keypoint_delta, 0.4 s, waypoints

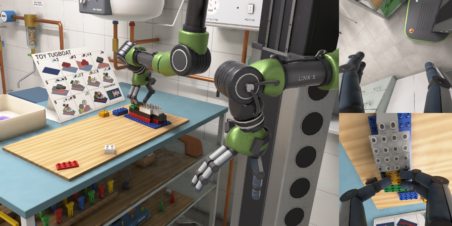R -95 454 1422, 4 100 -1, -68 2 -73, 15, tips 0 -16 128, 12 15 130, -12 16 130. L 144 390 661, -27 96 -8, 92 28 27, 126, tips 0 75 145, 12 -74 147, -12 -74 147. Base. Camera 529, 2 32 95, 100 -5 0

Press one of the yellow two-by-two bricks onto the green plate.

R500500501503501501497500495t500498500i500501500m500501500 L499499502500500500500500500 B500500500
